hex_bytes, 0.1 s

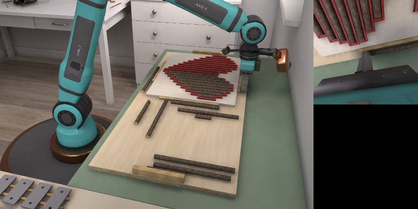R 318 569 1035, 0 100 0, 29 0 96, 0. Camera 603, -1 52 85, 100 2 0

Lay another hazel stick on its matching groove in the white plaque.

800821803800800800FFF
